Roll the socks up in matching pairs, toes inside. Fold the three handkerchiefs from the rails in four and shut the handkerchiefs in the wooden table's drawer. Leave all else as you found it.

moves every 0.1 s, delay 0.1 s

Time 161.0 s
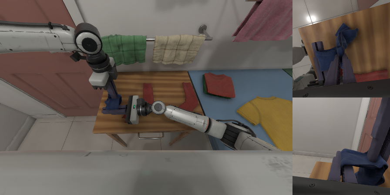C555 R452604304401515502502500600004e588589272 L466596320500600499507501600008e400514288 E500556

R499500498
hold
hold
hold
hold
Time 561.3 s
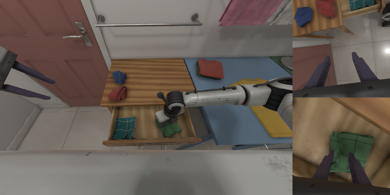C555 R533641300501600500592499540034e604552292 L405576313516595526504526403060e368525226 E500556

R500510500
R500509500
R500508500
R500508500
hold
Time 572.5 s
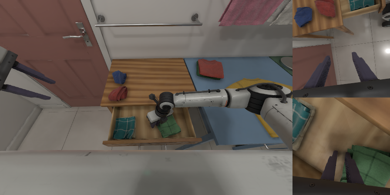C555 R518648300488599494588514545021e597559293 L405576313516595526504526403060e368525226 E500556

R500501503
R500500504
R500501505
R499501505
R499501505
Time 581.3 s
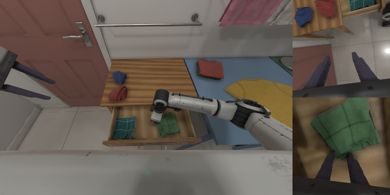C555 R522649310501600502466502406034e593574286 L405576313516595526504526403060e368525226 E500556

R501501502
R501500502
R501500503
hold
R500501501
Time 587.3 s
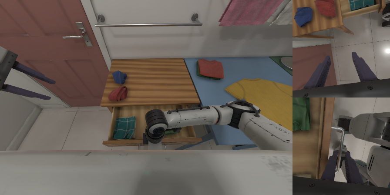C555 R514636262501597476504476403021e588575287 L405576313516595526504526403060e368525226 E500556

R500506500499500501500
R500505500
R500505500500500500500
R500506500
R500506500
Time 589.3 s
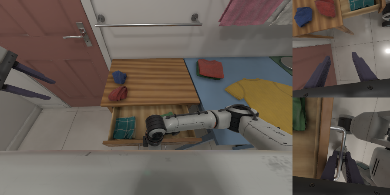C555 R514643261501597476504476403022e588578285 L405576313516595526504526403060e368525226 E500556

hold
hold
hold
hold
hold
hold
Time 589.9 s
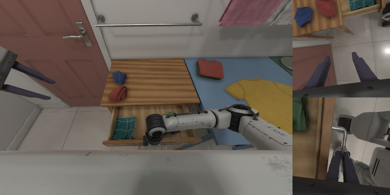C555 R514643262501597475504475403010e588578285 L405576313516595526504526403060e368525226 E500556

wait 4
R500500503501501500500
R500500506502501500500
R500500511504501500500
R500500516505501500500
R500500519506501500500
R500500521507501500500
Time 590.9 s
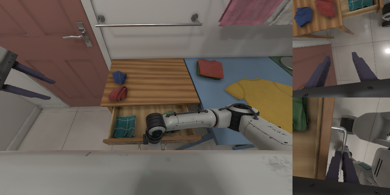C555 R514643265501598478504478402010e588577285 L405576313516595526504526404060e368525226 E500556

R500500523507501500500
R500500523507501500500
R500500523507502500500
R500500522508502500500
R500500523508502500500
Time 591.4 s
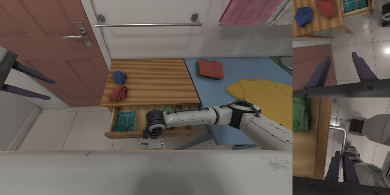C555 R513643273500599488504488401010e588575287 L405576313516595526504526404060e368525226 E500556

R501500523507501499500
R501500523507501499500
R501500522507502500500
R501500522507502500500
R501500523507501499500
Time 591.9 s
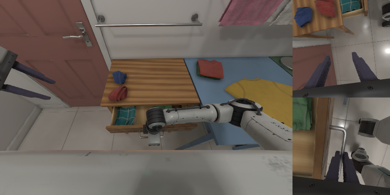C555 R513643282499600498504498400010e589574288 L405576313516595526504526404060e368525226 E500556

R501500523507501499500
R501500522507502499500
R501500523507502500500
R501500523507502500500
R501500523507502499500
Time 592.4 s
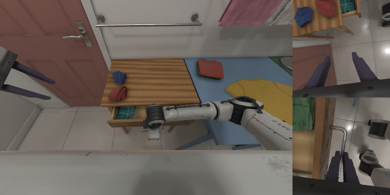C555 R513643291499600507504507400010e588572290 L405576313516595526504526404060e368525227 E500556

R501500522507502499500
R501500522507502500500
R501500522507502500500
R501500523507502499500
R501500523507502499500
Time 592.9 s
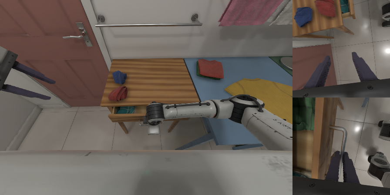C555 R512643300498599517504517402010e588571290 L405576313516595526504526404060e368525226 E500556

R501500522507502500500
R501500522507501500500
R501500522507501500500
R501500522507502500500
R502499520506502500500e499495504
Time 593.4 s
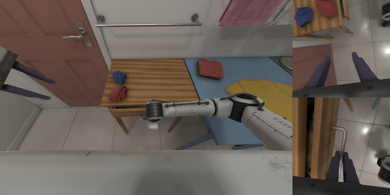C555 R512643309498597526504526404010e588570291 L405576313516595526504526404060e368525226 E500556

R502499518505502500500
R502499516505502499500
R502499512
R502499509
hold
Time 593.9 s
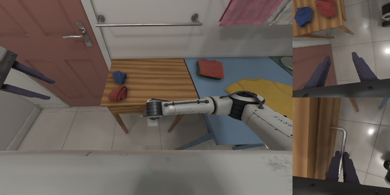C555 R512643314498595531504531405010e587568292 L405576313516595526504526404060e368525227 E500556

hold
hold
R502500507503502500500
R502500508
R502500509
R502500510
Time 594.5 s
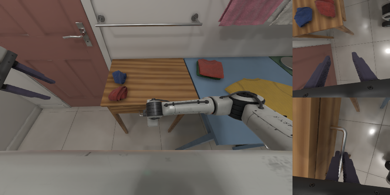C555 R512643315498595532504532405010e588568292 L405576313516595526504526404060e368525227 E500556

R502500510502502499500
R502500510
R502500510
R502500510503502500500
R502500510
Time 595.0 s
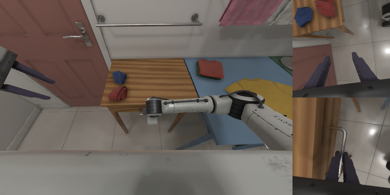C555 R512643318498595533504533406010e587568293 L405576313516595526504526404060e368525227 E500556

R502500510
R502500510502502499500
R502500510
R503500510
R503500510
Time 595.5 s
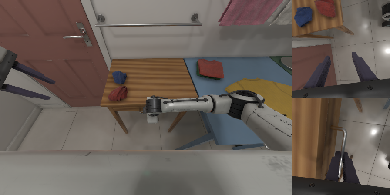C555 R512643320498594534504534406010e587568293 L405576313516595526504526404060e368525227 E500556

R503500510503502500500
R503500511
R503500512
hold
hold
R500501501500500500500
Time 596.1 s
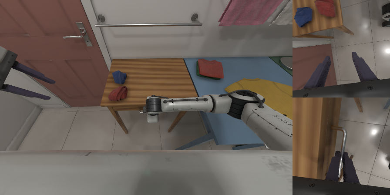C555 R512643321498594534504534406010e587568293 L405576314516595526504526404060e368525227 E500556

hold
hold
hold
R500500500500500500500
hold
hold
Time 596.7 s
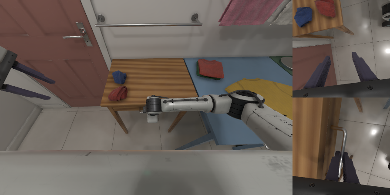C555 R512643320498594534504534406010e587568293 L405576313516595526504526403060e368525226 E500556

hold
R501500506502501500508
R502499510503503499510
R503498511503503499509
R502499506502502500504
R502499505502501500500
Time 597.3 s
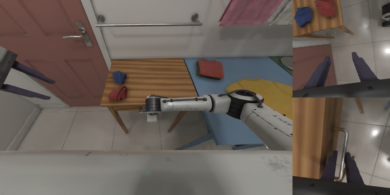C555 R512642322499594535503535406022e586568293 L405576313516595526504526403060e368525226 E500556

hold
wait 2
R501499503
hold
hold
R500496501
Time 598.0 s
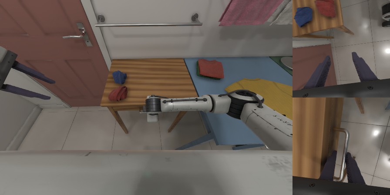C555 R512642322500593536502536407025e587568293 L405576313516595526504526403060e368525226 E500556

R500492499
R498486496500500500500
R498482492499500500503
R499478489
R502478486499499501509
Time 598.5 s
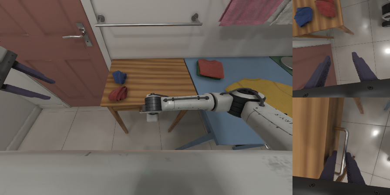C555 R512636320500593536502536407025e587566294 L405576313516595526504526403060e368525226 E500556

R503477486499499500500
R505477486499500500516
R508478486
R511478487500500500507
R511478488
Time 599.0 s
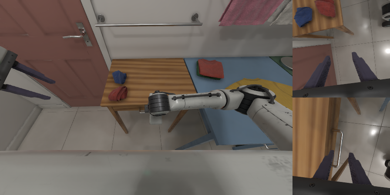C555 R515623312499594535503535406047e590563294 L405576313516595526504526403060e368525226 E500556

R512479489499500499506
R512480491
R512482493498500500506
R513483494497500500500
R516483495497501499506e513486500
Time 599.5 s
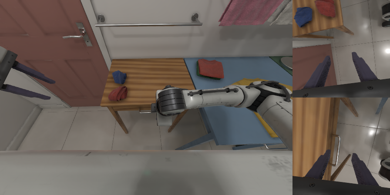C555 R521612307499594533503533406060e596558294 L405576313516595526504526403060e368525226 E500556

R517483496497500499500e515486498
R518484496496500500506
R521485497496500500500
R523485498496500500506
R524485500496500500500
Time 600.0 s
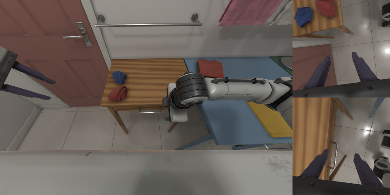C555 R532603305499596527503527404078e605552292 L405576313516595526504526403060e368525226 E500556

R525486501497500499506
R526487501497500499500
R527488502496500500505
R525490503497500500500
R522492503498501500500
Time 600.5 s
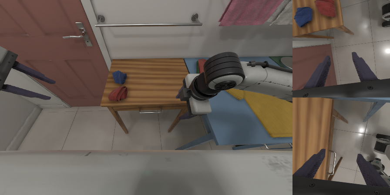C555 R546596306499598520503520402089e619545284 L405576313516595526504526403060e368525226 E500556

R517494503498501499500
R512496502498500499500
R506498501
hold
hold
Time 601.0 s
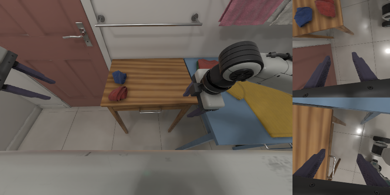C555 R553594307500598518503518402089e625542278 L405576313516595526504526403060e368525226 E500556

hold
hold
hold
hold
hold
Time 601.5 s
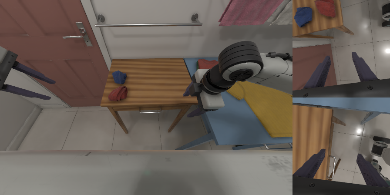C555 R553594307500598518503518402089e625542278 L405576313516595526504526403060e368525226 E500556

hold
hold
hold
hold
hold
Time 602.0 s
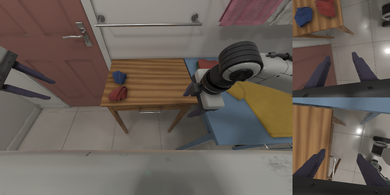C555 R553594307500598518503518402089e625542278 L405576313516595526504526403060e368525226 E500556

done
